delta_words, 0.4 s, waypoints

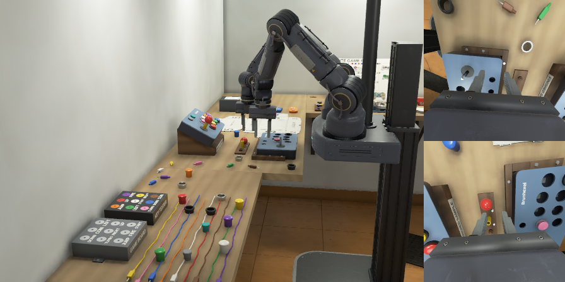R 158 552 2119, 1 100 0, 98 -1 -20, 32. L 205 539 1959, 0 100 0, -98 0 19, 43. Base. Camera 640, 0 28 96, 100 2 0

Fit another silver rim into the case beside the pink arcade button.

R left 29 down 17 near 40 tipaway 0 L left 87 near 93 tipaway 0 open 7 B500500500
